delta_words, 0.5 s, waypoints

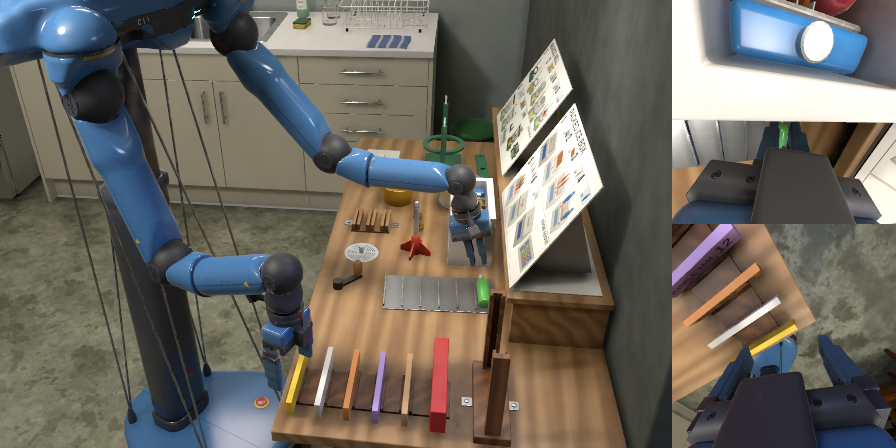R -121 947 1001, 0 100 0, -52 0 -86, 94. L 317 993 1411, 26 97 -4, 95 -26 -16, 16. Base. Camera 1063, -2 53 85, 100 3 0

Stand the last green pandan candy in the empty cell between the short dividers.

R right 0 L right 8 down 45 near 1 ccw 3 B500500500
